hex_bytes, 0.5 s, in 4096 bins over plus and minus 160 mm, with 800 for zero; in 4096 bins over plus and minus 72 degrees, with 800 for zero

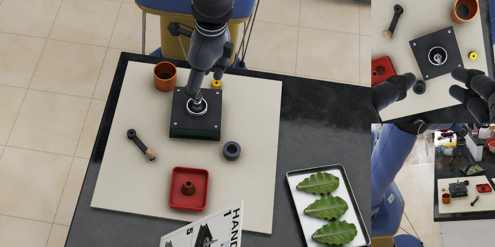R 59 930 662, -1 100 1, 45 0 89, 51, tips 0 -37 177, 15 36 178, -15 36 178. Camera 1122, 2 86 51, 100 -2 0

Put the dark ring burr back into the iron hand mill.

51D6AA9B88077FF1F1A9E800800800800800800800800800
